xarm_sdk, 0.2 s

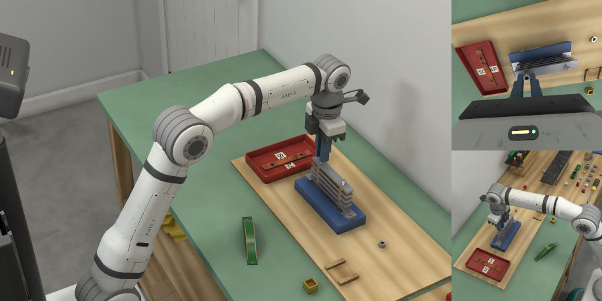R 633 62 139, 0 0 -100, -10 -99 0, 13. Base. Camera -149 -980 1154, 36 70 -62, 89 -46 -1
arm.set_servo_cartesian([633.1, 61.6, 139.4, 179.9, -0.1, -5.9])
arm.set_gripper_position(101)
base.move(0.0, 0.0, 0.0)

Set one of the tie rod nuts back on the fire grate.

arm.set_servo_cartesian([633.2, 61.7, 133.1, 179.8, -0.1, -5.9])
arm.set_gripper_position(0)
